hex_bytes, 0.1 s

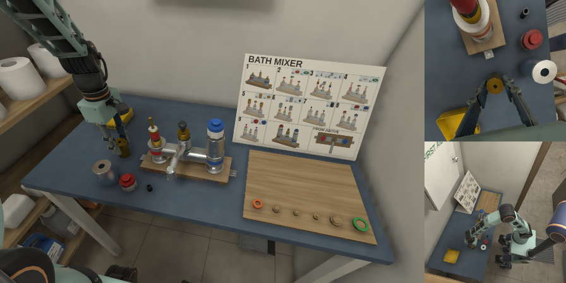R -294 475 453, 1 100 0, -21 0 -98, 40. Base. Camera 528, 1 71 70, 100 -2 0

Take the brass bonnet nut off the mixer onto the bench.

7FB8008028008008009FD800800800
